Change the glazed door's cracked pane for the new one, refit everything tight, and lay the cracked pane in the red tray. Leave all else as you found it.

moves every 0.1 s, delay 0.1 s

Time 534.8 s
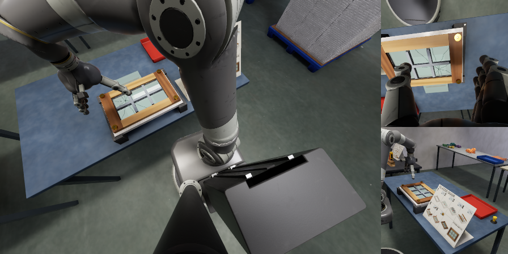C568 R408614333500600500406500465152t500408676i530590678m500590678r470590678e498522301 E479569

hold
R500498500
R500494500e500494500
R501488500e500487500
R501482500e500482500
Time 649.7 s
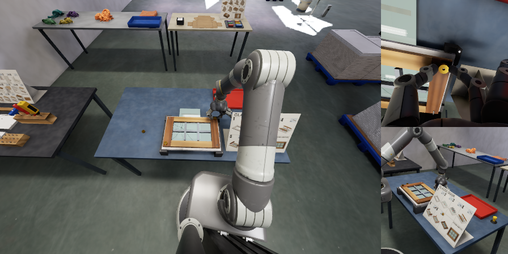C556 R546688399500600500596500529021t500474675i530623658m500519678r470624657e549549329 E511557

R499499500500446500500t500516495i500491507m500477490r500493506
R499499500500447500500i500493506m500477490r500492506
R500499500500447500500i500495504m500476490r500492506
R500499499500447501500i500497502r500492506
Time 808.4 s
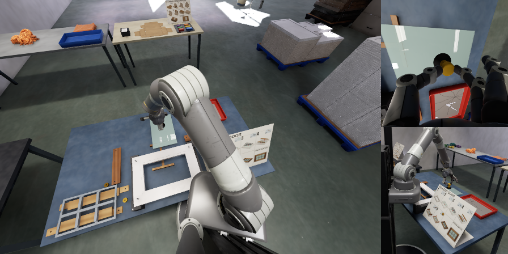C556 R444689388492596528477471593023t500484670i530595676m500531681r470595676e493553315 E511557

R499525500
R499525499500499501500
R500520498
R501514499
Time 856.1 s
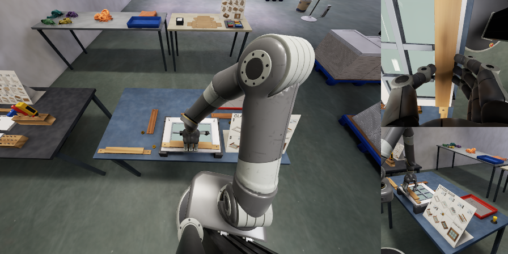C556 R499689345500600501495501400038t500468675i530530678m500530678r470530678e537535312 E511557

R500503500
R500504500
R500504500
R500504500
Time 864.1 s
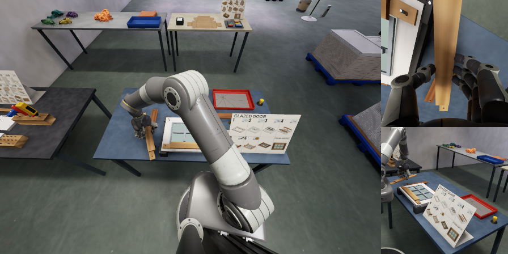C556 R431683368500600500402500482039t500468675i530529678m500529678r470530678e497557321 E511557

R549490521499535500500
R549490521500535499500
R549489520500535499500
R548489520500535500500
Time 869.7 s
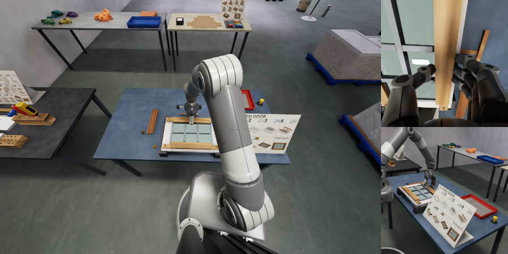C556 R501691397500600500505500600039t500468675i530529678m500529678r470529678e517553328 E511557

R500504500
R500504500
R500504500
R500503500
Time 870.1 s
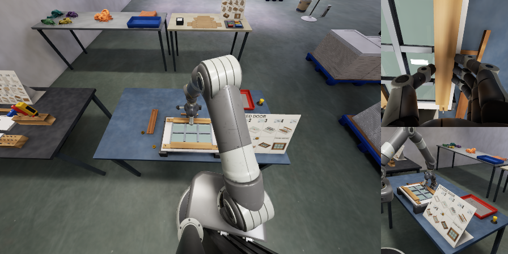C556 R501693397500600500505500600039t500468675i530529678m500529678r470529678e517554329 E511557

R500503500
hold
hold
R500500500500500500500
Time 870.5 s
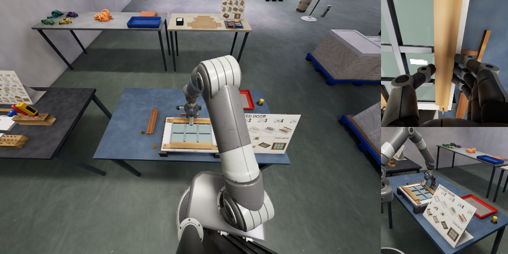C556 R501693397500600500505500600039t500468675i530529678m500529678r470529678e516554329 E511557

hold
hold
hold
R500499500500500500500
hold
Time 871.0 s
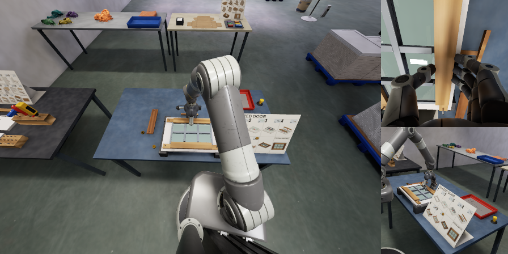C556 R501693397501600501505499600039t500468675i530529678m500529678r470529678e516553328 E511557

hold
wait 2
R501502500t500517495i500490497m500491497r500490497
R501503500500501501500t500501500i500499500m500499500r500499500
Rt500499500i500502500m500502500r500501500
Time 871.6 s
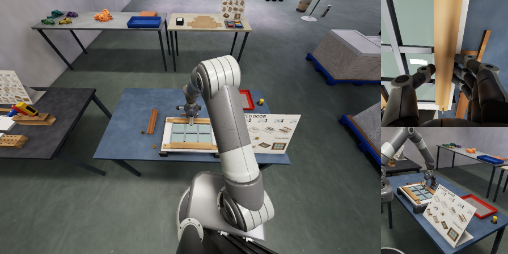C556 R501693397500600501505499600040t500466675i530529678m500530678r470530678e516553329 E511557

R501501500499500500500i500501500m500501500
R500493499499499500500t500499500i500502500m500502500r500502500
R500480499t500498500i500503500m500503500r500503500
R496464500t500488500i500514500m500513500r500513500
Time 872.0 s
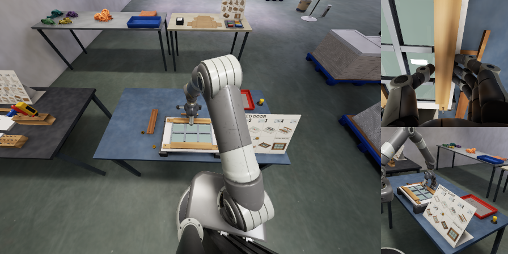C556 R501689396500600500505500600044t500465676i530532678m500532678r470532678e517551326 E511557

R489457501500498500500t500485500i500516500m500516500r500516500
R473472502500486500500
R458492503500474500500
R448504503499469499500
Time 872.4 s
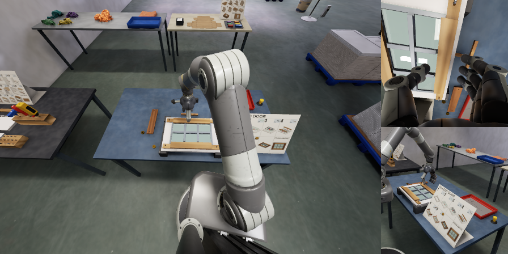C556 R490677398500600501484499599073t500451676i530547678m500547678r470547678e516548323 E511557

R443506504500468499500
R442506504500468500500
R441505503500467501500
R442506504500467501500
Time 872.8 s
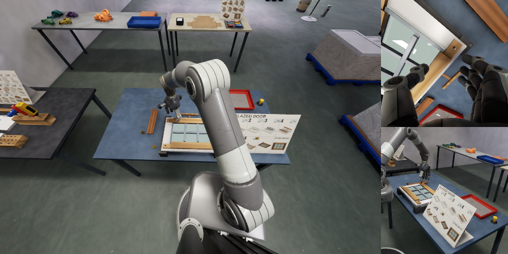C556 R464679400500600500438500578075t500450676i530548678m500548678r470548678e507558328 E511557

R442506503500468500500
R442505503501469500500
R442505504501468501500
R445505504500468501500
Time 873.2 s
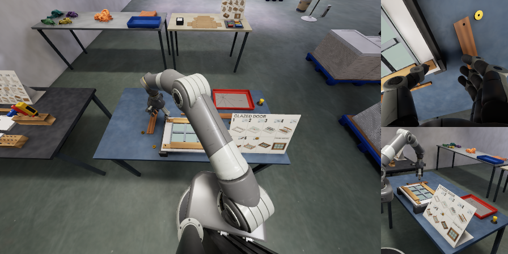C556 R438682402501600500407501538075t500450676i530548678m500548678r470548678e496573332 E511557

R449507504500470501500
R461519503501479501500
R475531501501488501500
R489532501501495501500
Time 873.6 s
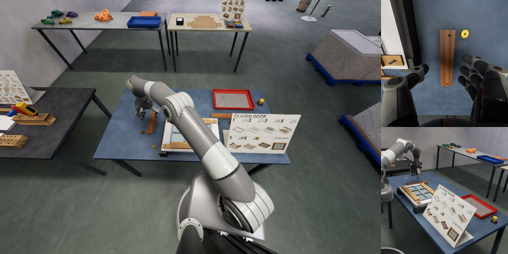C556 R421690403501600499400501505075t500450676i530548678m500548678r470548678e485593334 E511557

R497526502501499501500
R501514501
R501505500
hold
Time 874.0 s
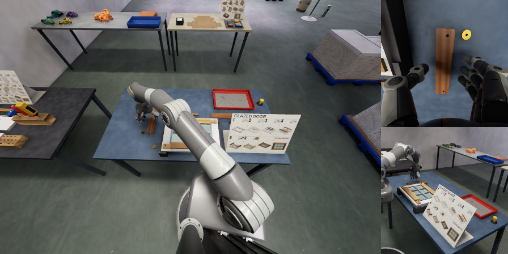C556 R420697403500600500400500504075t500450676i530548678m500548678r470548678e484598335 E511557

hold
R501509501
R502520501
R503527501
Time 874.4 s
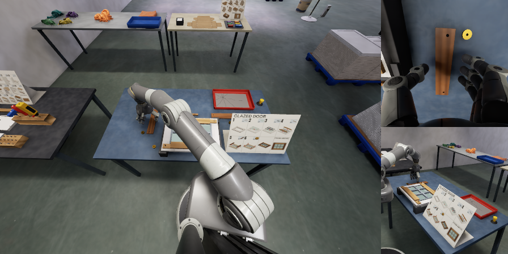C556 R420702404500600500400500504075t500450676i530548678m500548678r470548678e484600335 E511557

R502527501t500504500i500496500m500496500r500496500
R501521501t500505500i500495500m500495500r500495500
R501514500t500505500i500495500m500495500r500495500
R500507500t500505500i500495500m500495500r500495500
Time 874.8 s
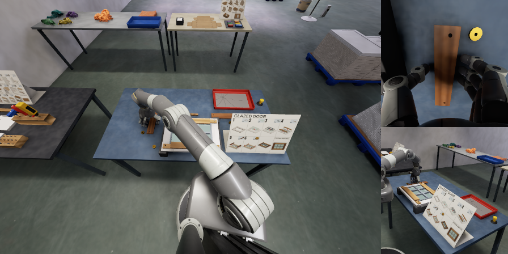C556 R421711404500600500400500504067t500454676i530544678m500544678r470544678e483607336 E511557

Rt500505500i500495500m500495500r500495500
Rt500505500i500495500m500495500r500495500
Rt500505500i500495500m500495500r500495500
Rt500505500i500494500m500495500r500495500
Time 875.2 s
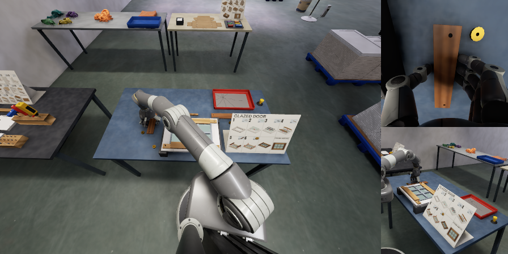C556 R421712404500600500400500504057t500459676i530538678m500538678r470538678e483607336 E511557

Rt500505500i500494500m500495500r500495500
Rt500505500i500494500m500495500r500495500
Rt500499500i500499500m500495500r500499500
Rt500507499i500496499m500497499r500497499
Rt500520494i500490497m500491497r500490497
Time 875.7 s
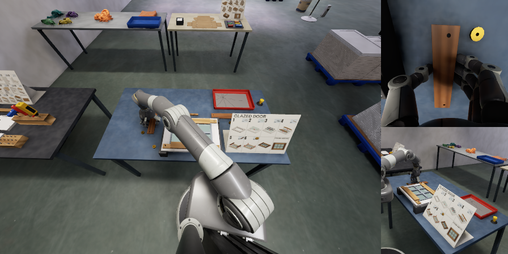C556 R421712404500600500400500504050t500461676i530534679m500534678r470535678e483607336 E511557

Rt500533489i500483495m500485496r500484496
Rt500535487i500482495m500483495r500483495
R501497500i500481494m500482495r500482495
R501488500
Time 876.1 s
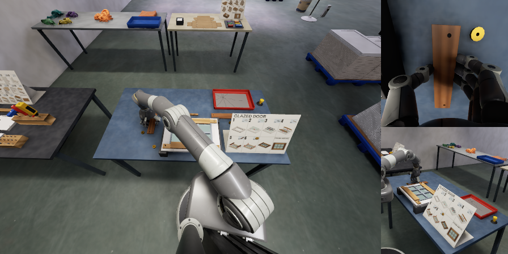C556 R421712404500600500400500504047t500464675i530533678m500534678r470534678e483607336 E511557

R500475500
R500459500i500481495
R503449499500501499500
R513451498500505499500
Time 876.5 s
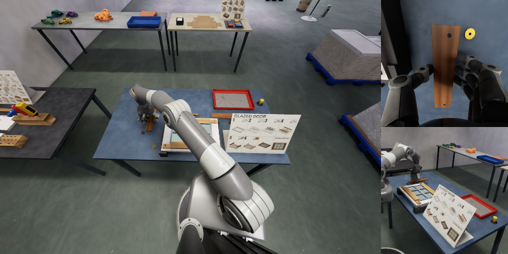C556 R421695404500600500400500504047t500464675i530533678m500534678r470534678e485595335 E511557

R523460495500511500500
R532473494499522500500
R538484493499532500500
R543490491500536500500
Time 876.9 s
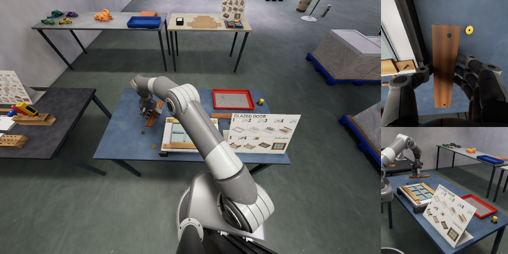C556 R434683401500600500407499536047t500464675i530533678m500534678r470534678e494574332 E511557

R548489490500537499500
R550488489499537499500
R550489490499537500500
R550490491499536500500
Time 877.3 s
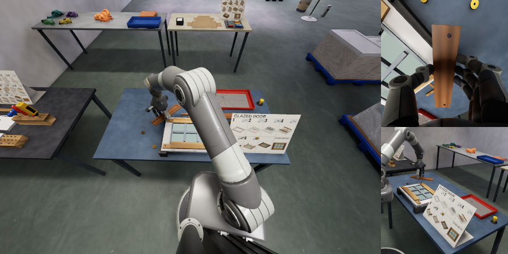C556 R456678396500600501442499581047t500464675i530533678m500534678r470534678e503558326 E511557

R550489490500536499500
R549489490500536499500
R549489490499536500500
R550489491499536500500
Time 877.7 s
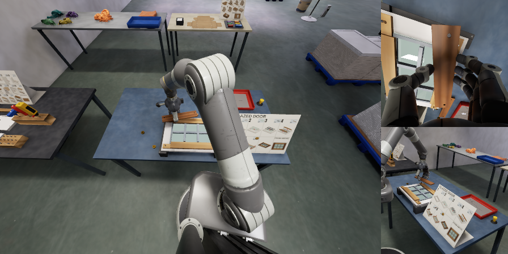C556 R478674392499600501495499600047t500464675i530533678m500534678r470534678e511546318 E511557

R550489491499536499500
R549490490500536499500
R549490490500536499500
R550489490499536499500
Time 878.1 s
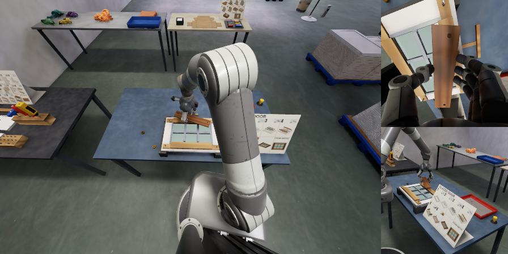C556 R500669387500600501550499587047t500464675i530533678m500534678r470534678e517538311 E511557

R550489490499536500500
R549490491500536500500
R549490491500536499500e507492488
R548490490499536499500e506493490
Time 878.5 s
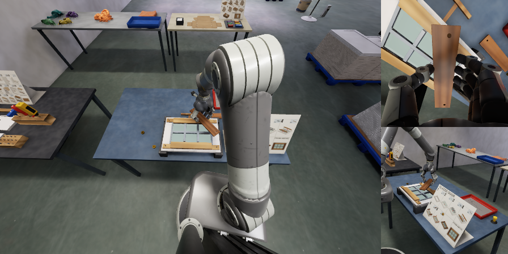C556 R522665382500600501589500546047t500464675i530533678m500534678r470534678e522533305 E511557

R546492490499535499500e507494493
R540499493500531500500e505498498
R532511494500525500500e502503506
R519531496499514499500
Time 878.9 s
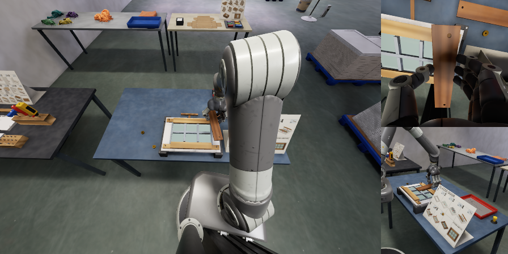C556 R540665378499600501600501499047t500464675i530533678m500534678r470534678e525532304 E511557

R509547499
R503543500
R500529499
R500514498
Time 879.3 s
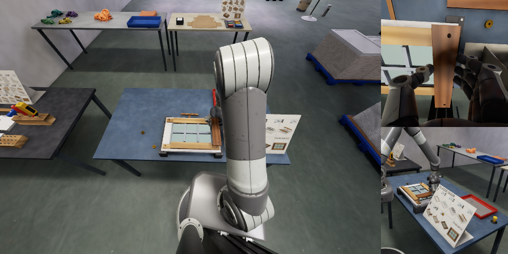C556 R543682378500600499600500495047t500464675i530533678m500534678r470534678e523539315 E511557

hold
hold
hold
R500500500
R500502499
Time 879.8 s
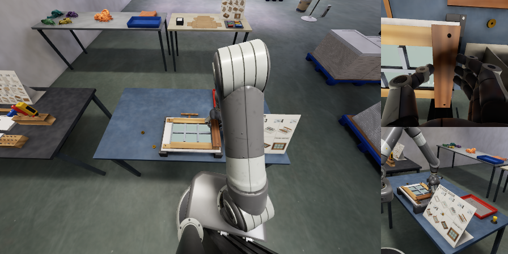C556 R543684378500600500600500495047t500464675i530533678m500534678r470534678e523540316 E511557

R500504498500501500500
R500504498
R500505499
R501505500
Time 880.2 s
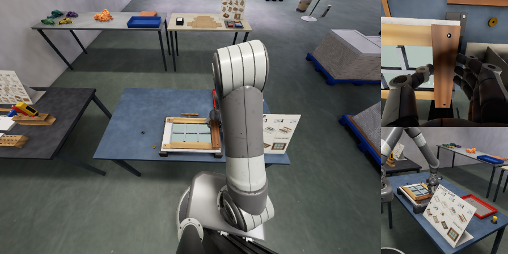C556 R543686377500600500600500495047t500464675i530533678m500534678r470534678e523541317 E511557

R501505500
R500504500
R499504500
R500505500
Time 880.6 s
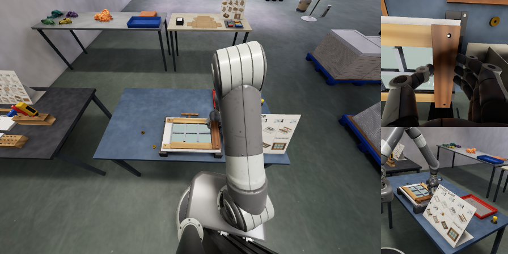C556 R543688377500600500600500495047t500464675i530533678m500534678r470534678e523542318 E511557

R500505500
R500505500
R500505500
R500505500
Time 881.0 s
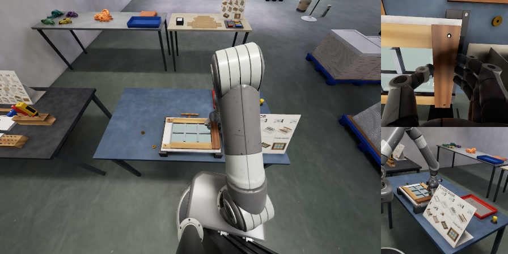C556 R543690377500600500600500495047t500464675i530533678m500534678r470534678e523543320 E511557

R500505500
R500500500
hold
hold
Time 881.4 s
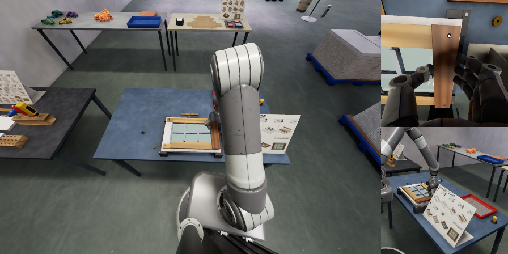C556 R543690377500600500600500495047t500464675i530533678m500533678r470534677e523543320 E511557

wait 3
R502501501
R503502502
R503502502
hold
R499502499
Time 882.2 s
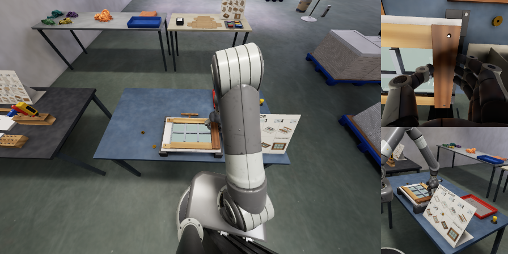C556 R543690377500600500600500495047t500464675i530533678m500533678r470534677e524543320 E511557

R496502497
R496502497
hold
R500500500
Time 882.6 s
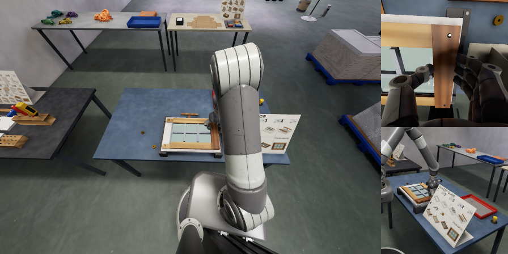C556 R542691377500600500600500495047t500464675i530533678m500534678r470534678e523543320 E511557

R501500501
hold
R501499501
hold
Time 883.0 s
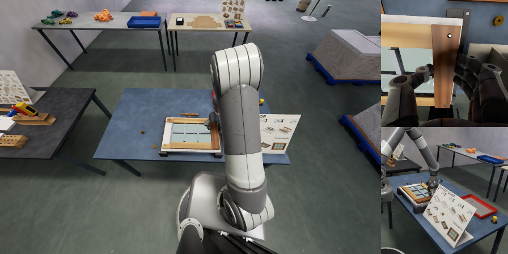C556 R543691377500600500600500495047t500464675i530533678m500534678r470534678e523543320 E511557

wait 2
R500502500
R500504500
R500505500
R501505500
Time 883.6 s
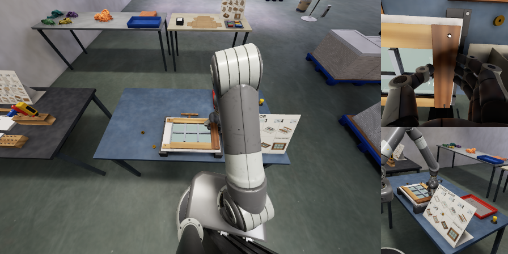C556 R543692377500600500600500495047t500464675i530533678m500534678r470534678e523544321 E511557

hold
hold
R500500500
hold
hold
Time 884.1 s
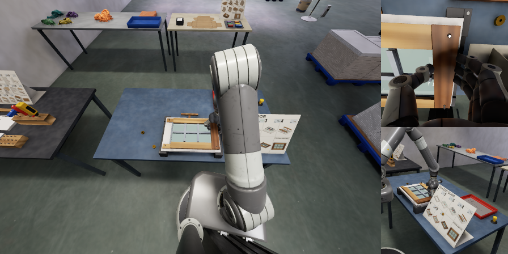C556 R543693377500600500600500495047t500464675i530533678m500534678r470534677e523544321 E511557

hold
R500500500
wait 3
R500501500t500524493i500486497m500487497r500487497
R501502500t500507498i500496499m500496499r500496499
Rt500499500i500501500m500501500r500501500
R500501500
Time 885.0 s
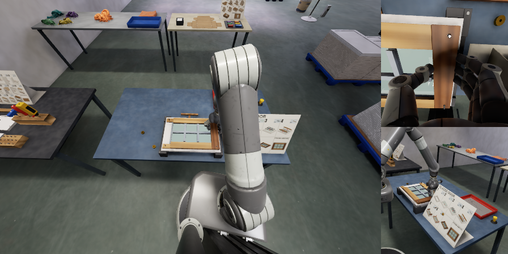C556 R543693377500600500600500495049t500462675i530534678m500534678r470534677e523544321 E511557

R500492500t500499500i500502500m500502500r500502500
R500481501500499500500t500498500i500503500m500503500r500503500
R499475509500493500500t500492500i500511500m500510500r500509500
R498476520500485500500t500489500i500513500m500512500r500512500
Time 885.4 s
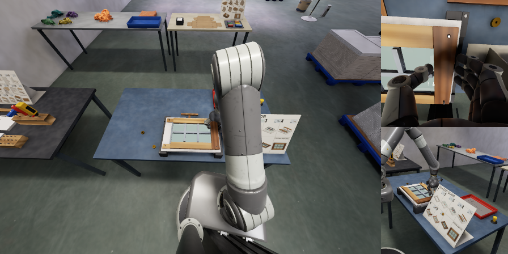C556 R543686379500600500600500499056t500459675i530538678m500538678r470538678e524541318 E511557

R497486534500476500500i500510500
R496497543500469500500
R499502546500466500500
R503502544500465500500
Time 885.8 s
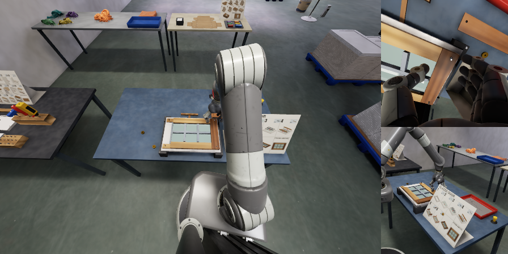C556 R542682396501600500590499543074t500451675i530548678m500548678r470548678e528546324 E511557

R511501539500465501500
R519501535500465501500
R528501532501465500500
R534501528501465500500
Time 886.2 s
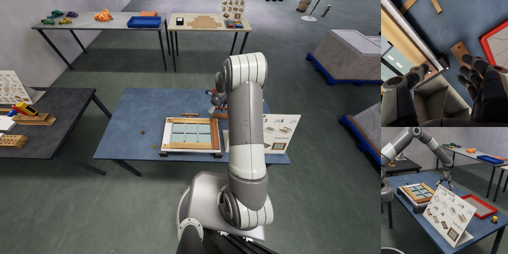C556 R550683412500600500554500584074t500450675i530548678m500548678r470548678e538555334 E511557

R538501524501465501500
R539504521501467501500
R530517515501476500500
R518530510501485500500
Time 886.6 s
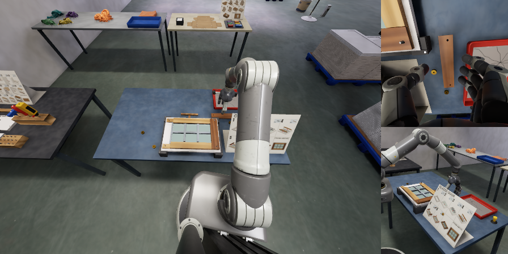C556 R565686421500600500510500600074t500450675i530548678m500548678r470548678e551564340 E511557

R508531505500493500500
R502525501
R500513499
R500503499
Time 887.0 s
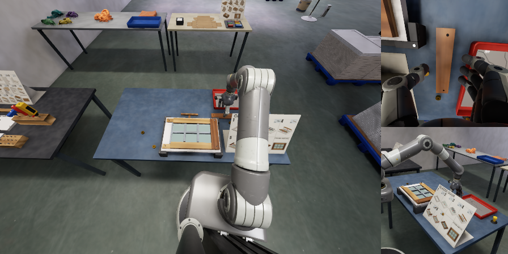C556 R568697422500600500503501600074t500450675i530548678m500548678r470548678e553571343 E511557

hold
hold
R500510499
R500521499
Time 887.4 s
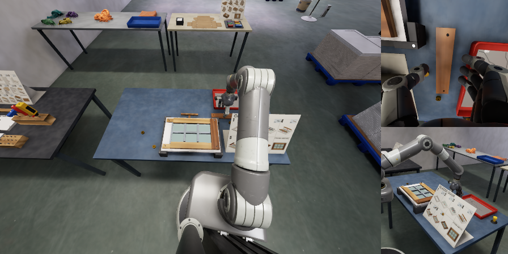C556 R568699422500600500503500600074t500450675i530548678m500548678r470548678e554572344 E511557

R500528499501500499500
R500527500t500504500i500496500m500496500r500496500
R500522499t500505500i500495500m500495500r500495500
R501514500i500495500
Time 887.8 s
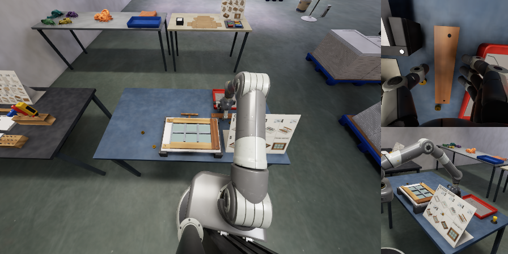C556 R568710422501600500503500600070t500452675i530545678m500545678r470545678e554578347 E511557

R500507499t500505500i500495500m500495500r500495500
Rt500504500i500495500m500495500r500495500
R500500500t500504500i500495500m500495500
Rt500504500i500495500m500495500r500496500
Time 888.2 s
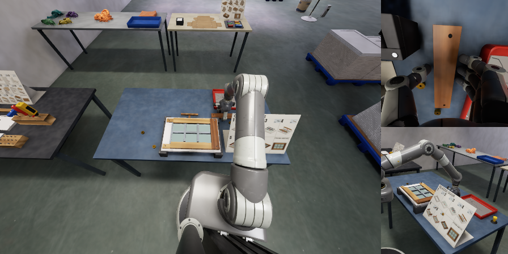C556 R568712422501600501503499600060t500457675i530540678m500540678r470540678e554579347 E511557

Rt500504500i500495500m500495500r500496500
Rt500504500i500495500m500495500r500496500
Rt500504500i500495500m500495500r500496500
Rt500504500i500495500m500495500r500496500
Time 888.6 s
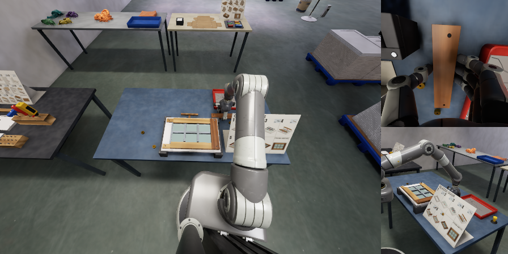C556 R568712422501600501503499600051t500461675i530534678m500535678r470535678e554579347 E511557

Rt500499500i500499500m500501500r500496500
Rm500501500r500496500
Rt500512497i500493498m500494498r500495499
Rt500526493i500486497m500486497r500489498
R500498500t500536488i500481495m500481496r500484496
R500488500t500534488m500482496
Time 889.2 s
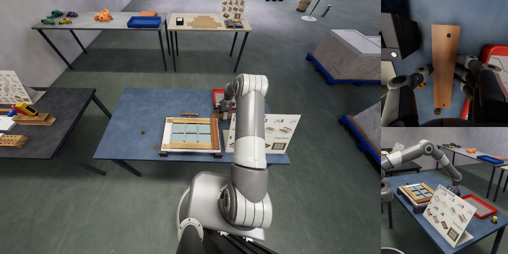C556 R568712422501600501504499600047t500463675i530533678m500533678r470533678e554579347 E511557

R500476500t500534488i500480495m500481495r500482495
R500459500
R497449498
R486450492499495500500
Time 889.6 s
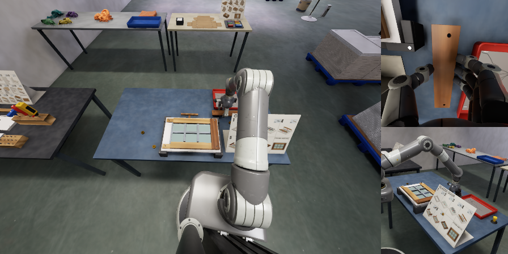C556 R568696422500600501504499600047t500463675i530533678m500533678r470533678e553568342 E511557

R473460485499489500500
R459474478499483500500
R449486473499479500500
R446491471499478500500
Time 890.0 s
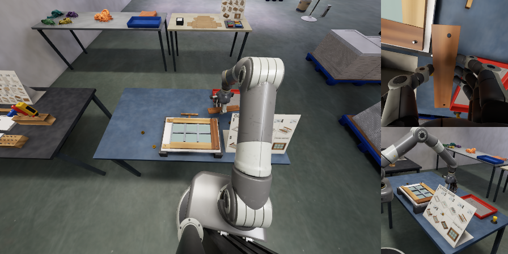C556 R551683413500600501479499598047t500463675i530533678m500533678r470533678e546555333 E511557

R446491471499478499500
R447491470499478499500
R447492470499478500500
R447492471500478500500
